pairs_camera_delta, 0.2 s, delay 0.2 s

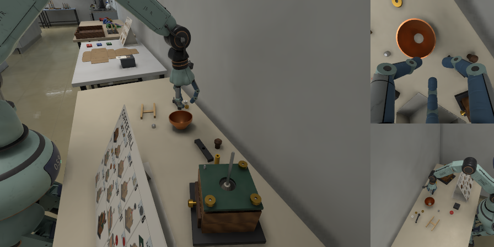R -2 -93 783, 10 77 63, 60 46 -66, 41, tips 0 -29 147, 24 14 146, -24 15 146. Base. Camera 1303, -1 -82 -57

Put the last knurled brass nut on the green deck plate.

position x=+1 y=-21 z=+3 grip=+1 thumb thumb_x=+0 thumb_y=+0 thumb_z=+0 index index_x=+0 index_y=+0 index_z=+0 middle middle_x=+0 middle_y=+0 middle_z=+0 | base forward=+0 left=+0 turn_left=+0.0
